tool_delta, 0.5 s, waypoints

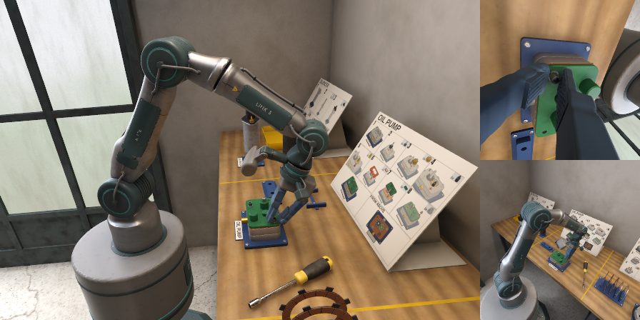R 55 493 685, -40 92 4, -91 -40 8, 15. Base. Camera 569, -3 42 91, 100 7 0

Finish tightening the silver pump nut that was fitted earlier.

R500506486500499500540 B500500500
